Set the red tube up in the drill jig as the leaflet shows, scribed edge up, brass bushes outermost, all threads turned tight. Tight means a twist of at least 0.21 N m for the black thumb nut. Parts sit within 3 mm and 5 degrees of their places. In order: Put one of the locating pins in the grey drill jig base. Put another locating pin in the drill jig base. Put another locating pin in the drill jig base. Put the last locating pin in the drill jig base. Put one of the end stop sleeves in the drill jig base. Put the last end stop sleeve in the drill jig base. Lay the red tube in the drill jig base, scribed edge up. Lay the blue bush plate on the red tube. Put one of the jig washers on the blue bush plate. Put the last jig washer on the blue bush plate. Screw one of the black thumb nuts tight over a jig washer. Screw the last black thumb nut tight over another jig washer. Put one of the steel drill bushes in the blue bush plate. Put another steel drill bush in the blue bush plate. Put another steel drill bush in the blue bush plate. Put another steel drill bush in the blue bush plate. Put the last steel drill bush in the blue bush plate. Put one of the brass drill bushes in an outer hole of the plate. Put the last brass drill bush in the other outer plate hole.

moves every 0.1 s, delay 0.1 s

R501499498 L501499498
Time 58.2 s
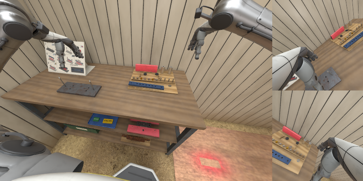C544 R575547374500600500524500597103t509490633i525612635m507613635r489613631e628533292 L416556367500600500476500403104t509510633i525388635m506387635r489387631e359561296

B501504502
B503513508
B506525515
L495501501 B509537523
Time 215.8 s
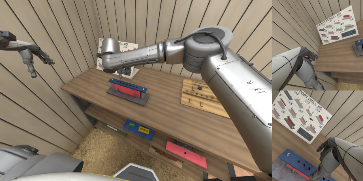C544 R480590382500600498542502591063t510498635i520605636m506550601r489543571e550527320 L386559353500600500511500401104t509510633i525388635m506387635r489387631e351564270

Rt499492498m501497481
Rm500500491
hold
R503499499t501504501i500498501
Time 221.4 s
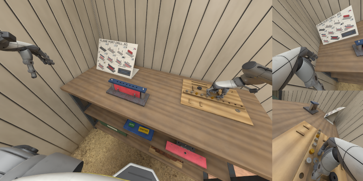C544 R642626367500600500413500549017t516527622i518574624m506547580r489543572e641554278 L386560353500600500511500401104t509510633i525388635m506387635r489387631e350565270

R500502499t501504500i500495500
Rt501504500i500495500
Rt501504500i501495500
Rt501504500i501495500
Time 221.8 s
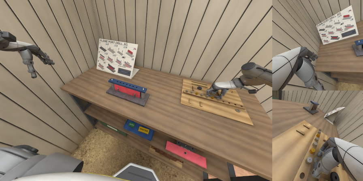C544 R643627367499600500413500549009t517532622i518569624m506547580r489543572e641555278 L386560353500600500511500401104t509510633i525388635m506387635r489387631e350565271

Rt500501500i500499500
Rt500503499i500497499m500500499r500500499
Rt500505498i500496498m500500496r500500497
R500500498
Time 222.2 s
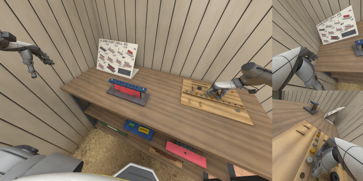C544 R643627367499600500413500549008t517533622i518567623m507547579r489543570e641555278 L386560353500600500511500401104t509510633i525388635m506387635r489387631e350565271

R500496498i501495499m500500497r500500497
R500492499t501506499i501495499m500500497r500500497
R499488499t500505499m500500497r500500497
R496486499t500503500i500497499m500500497r500500497
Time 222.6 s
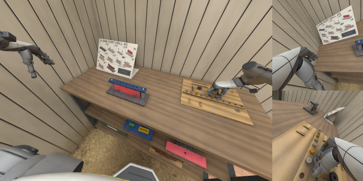C544 R642625367499600500413500549007t517533622i519567624m507547574r489544566e641553277 L386560353500600500511500401104t509510633i525388635m506387635r489387631e350565270

R489482500r500501498
R481479501e501485498
R469479503500501500500t500503499i500498499e501483496
R458482503500502500500e501483496
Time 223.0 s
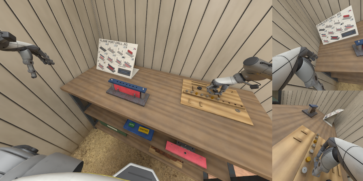C544 R634617368500600500413500550007t517533623i518567624m507547573r489544564e642548275 L386560353500600500511500401104t509510633i525388635m506387635r489387631e350565270

R451485504500503500500
R448489505500503500500
R446489505501503501500t500504498i500496498
R446491504501504501500i501496498m500501499r500501499e494487508
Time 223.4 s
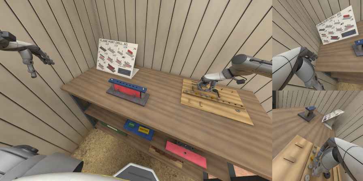C544 R612612370500600499416500554007t517534622i518567624m507547573r489544564e642541275 L386559353500600500511500401104t509510633i525388635m506387635r489387631e350565270

R447491505501504501500t500505499i501495498m500501498r500501498
R446491505500504500500t500505499i501494498m500501497r500501498
R446491505500504500500r500501498
R446491505501504501500i501495498e485486518
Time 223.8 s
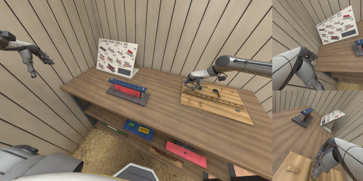C544 R589608373501600499419501559008t517533622i518567624m507548570r489546562e638535280 L386559353500600500511500401104t509510633i525388635m506387635r489387631e350565271

R446491505501504501500t501506498m500500499
R447490504501504500500m500500499r500500499
R446491504501505500500t501507498i501494498
R446491505501505501500t501507498m500500499e475486524
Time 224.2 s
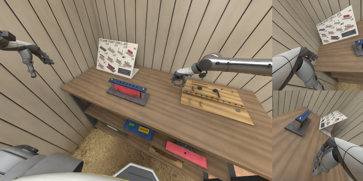C544 R566604375500600500423501564008t517534622i519567624m507548569r489546561e630529288 L386559353500600500511500401104t509510633i525388635m506387635r489387631e350565271

R447491505500505501500t501506498e472486525
R447490505500505500500i501493497e471488524
R447491504501504500500e469491524
R447491504501504501500e468493523
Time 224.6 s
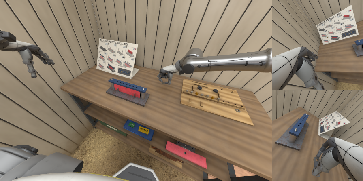C544 R543601378500600499428501569007t517534622i519567624m507548568r489546561e618523299 L386560353500600500511500401104t509510633i525388635m506387635r489387631e350565270

R447491505501505501500
R447490505501505500500
R447491505501505500500
R447491505501504501500e460498521
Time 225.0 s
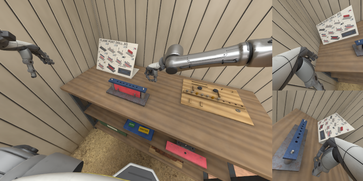C544 R520597381500600500433501574007t517534622i519567624m507548568r489546561e603521308 L386559353500600500511500401104t509510633i525388635m506387635r489387631e350564270

R447491505501504501500
R447490504501504500500
R447490504501504500500
R447490505501504501500e452500513
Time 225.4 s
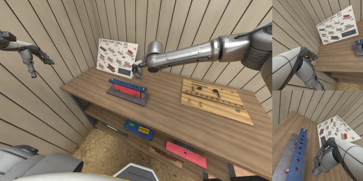C544 R497594383500600500437501578007t517534622i519567624m507548568r489546561e585521315 L386560353500600500511500401104t509510633i525388635m506387635r489387631e350565270

R447490505501503501500e449499511
R447491504501503500500
R447490504501503500500
R449492505
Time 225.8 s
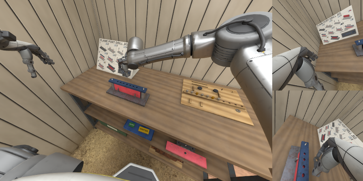C544 R474591386500600499441501581007t517534622i519567624m507548568r489546561e564521319 L386559353500600500511500401104t509510633i525388635m506387635r489387631e350564270

R454495504501501501500e450508502
R461500503e457508499
R474506502501501500500e468512500
R485510501e480513500
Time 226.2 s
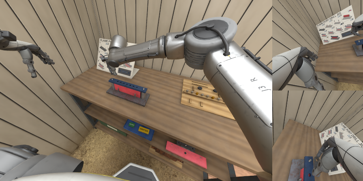C544 R457591388500600499442501582007t517534622i519567624m507548568r489546561e547524319 L386560353500600500511500401104t509510633i525388635m506387635r489387631e351564270

R495508500t501505499i501494497
Rm500500501
Rt500503499i500496498m500500502r500500502
Rm500499503r500499503
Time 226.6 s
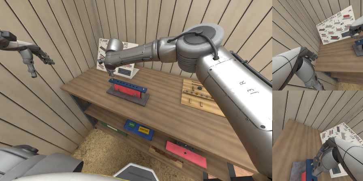C544 R456593388500600500442500582008t517533623i519567624m507548569r489546561e545526319 L386559353500600500511500401104t509510633i525388635m506387635r489387631e351564270

Rm500499503r500499503
Rm500499503r500499502
hold
R502498498
hold
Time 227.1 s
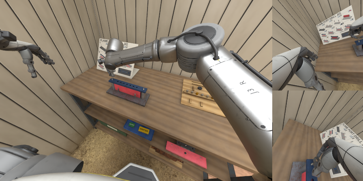C544 R456593388500600500442500582007t517533622i518567624m507547573r489545564e545526319 L386560353500600500511500401104t509510633i525388635m506387635r489387631e351564270

hold
hold
hold
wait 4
R502507498500500502500
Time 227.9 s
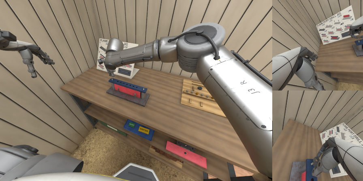C544 R456593388500600500442500582007t517533622i518567624m507547573r489545564e545525319 L386559353500600500511500401104t509510633i525388635m506387635r489387631e351564270

R503514498500500504500
R503515498
R502511499500500502500
R501508499
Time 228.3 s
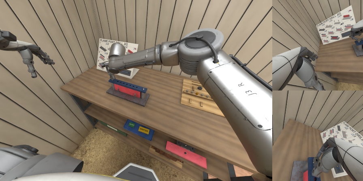C544 R456599388496600500442498582007t517533622i518567624m507547573r489545564e547529320 L386559353500600500511500401104t509510633i525388635m506387635r489387631e350564270

R501507498
R501507498
R501508498
hold
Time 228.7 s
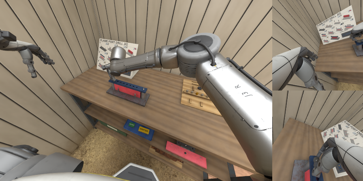C544 R456602388496600500442498582007t517533622i518567624m507547573r489545564e548532321 L386559353500600500511500401104t509510633i525388635m506387635r489387631e351564270

R501501498
hold
hold
Rt500502499i500498499
R501499499500501500500t500499500i500499500
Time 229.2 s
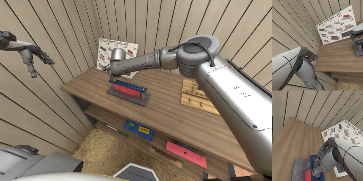C544 R456603388496600500442498582007t517533622i518567624m507547573r489545564e548532321 L386559353500600500511500401104t509510633i525388635m506387635r489387631e351564270

Ri500501500
Rt500499500
Rt500498500i500503500m500500502r500500501
Rt499495500i499506500m500500504r500499504
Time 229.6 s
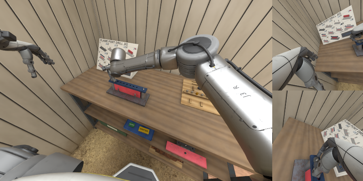C544 R456603388496600500443498582009t517532622i518568624m507547573r489545565e548532321 L386559353500600500511500401104t509510633i525388635m506387635r489387631e351564270

R501497498t499492500i499509500m500500505r500499505
R501495498t498490500i498510500m500500505r500499505
R501491498t499493500i499507500
R502488498e498493498
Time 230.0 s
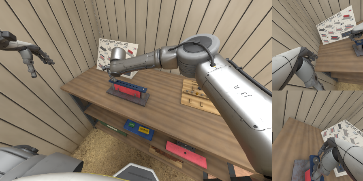C544 R456601388496600500443498582024t515522622i517579624m507547579r489543570e548531321 L386559353500600500511500401104t509510633i525388635m506387635r489387631e351564270

R508484497m500500501r500500501e504489498
R517482495e515488499
R533487491e532487499
R546494487500499500500e544487498
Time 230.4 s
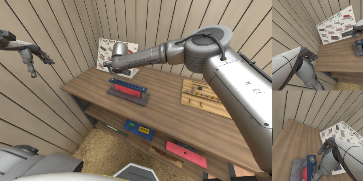C544 R464595386496600500443497582026t515521622i517580624m507547580r489543571e556525320 L386559353500600500511500401104t509510633i525388635m506387635r489387631e351564271

R553501486e550491496
R555504485499498500500
R556505485
R555504485499498499500
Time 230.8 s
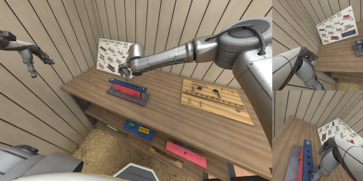C544 R486596381496600501441497581026t515521622i517580624m507547580r489543571e579522318 L386559353500600500511500401104t509510633i525388635m506387635r489387631e350565270

R555505485499497499500e547497486
R556505485e545496483
R556505485499498500500e543497481
R556505485499497500500
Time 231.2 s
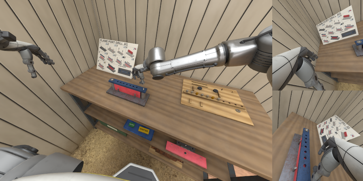C544 R509598375496600500439497579026t515521622i517580624m507547580r489543571e599521310 L386559353500600500511500401104t509510633i525388635m506387635r489387631e350565270

R556504485499497499500
R555505485499497499500
R555505485499497499500e534494473
R555504485e531492472
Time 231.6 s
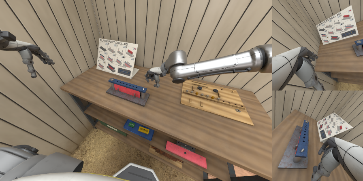C544 R532600369497600500435498576026t515521622i517580624m507547580r489543571e617521299 L386559353500600500511500401104t509510633i525388635m506387635r489387631e350565270

R555504485500498499500e528491471
R555504486500497499500e526491470
R555505486499497499500
R555504486499497500500
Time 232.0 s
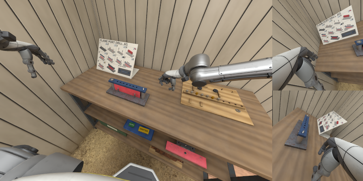C544 R555602364497600500433498574026t515521622i517580624m507547580r489543571e629518285 L386559353500600500511500401104t509510633i525388635m506387635r489387631e350565271

R555504485499497500500
R555504485499497499500
R554504485500497499500
R554504486500497499500e519509472
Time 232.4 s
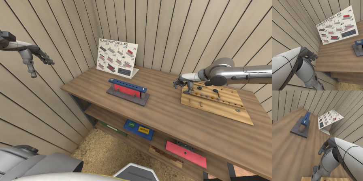C544 R578604358497600500430498571026t515521622i517580624m507547580r489543571e639519271 L386559353500600500511500401104t509510633i525388635m506387635r489387631e350565271

R556505486499498499500e517510473
R555504486499498499500e516512473
R555504485499497499500e514514476
R555504486499497499500e512513478
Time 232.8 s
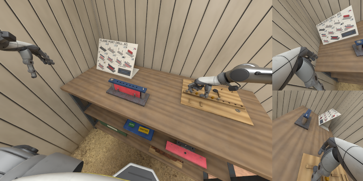C544 R601606352498600500427499568026t515521622i517580624m507547580r489543571e646523259 L386559353500600500511500401104t509510633i525388635m506387635r489387631e350565271

R554504486500498499500e510512480
R554504486500498499500e508511483
R554504486499498500500e506510487
R555504486499498500500e505510490
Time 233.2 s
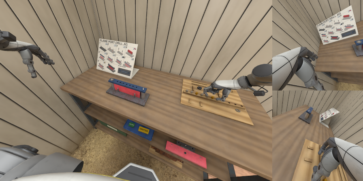C544 R624608346499600500425499566026t515521622i517580624m507547580r489543571e650528250 L386559353500600500511500401104t509510633i525388635m506387635r489387631e350565271

R554504486500498499500e504509493
R554504486500498499500e503509497
R554505486e502509500
R553508486499499499500e501511504
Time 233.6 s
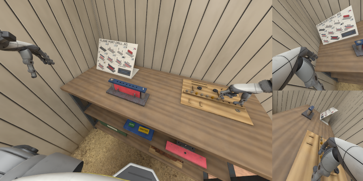C544 R647611341499600500423499564026t515521622i517580624m507547580r489543571e651532247 L386559353500600500511500401104t509510633i525388635m506387635r489387631e350565271

R548513487499499499500e501514508
R540518489e500515511
R527520493
R514519496
